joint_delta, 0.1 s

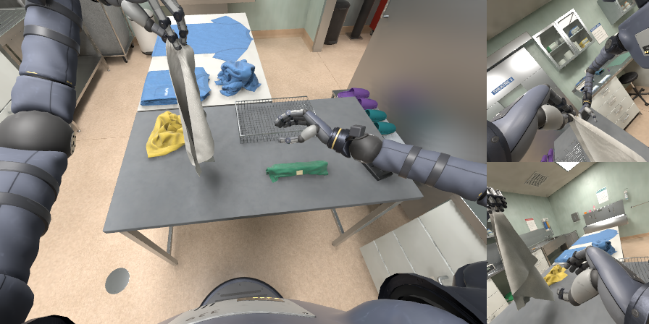R joints 47 67 -73 106 25 14 100, 528 -158 1104, 10 91 -40, 94 4 33, 40, tips 15 19 124, 21 74 125, 4 74 125, -13 75 121, -28 77 109. L joints 77 16 -25 56 114 -106 -57, 560 81 1342, -20 -53 -82, 29 77 -57, 0, tips 11 -44 124, 22 -49 125, 3 -52 126, -13 -47 122, -27 -49 110. Torso joints 830. Base. Head -6 54. Camera 122 -7 1532, 58 -6 -81, -10 -99 0

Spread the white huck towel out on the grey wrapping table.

R620490384465438542601501t500500500i500500500m500499499r500500500l501500500 L501489498496509482494501t507469484i496517492m502511494r500499500l500500500 B500500500 E499500
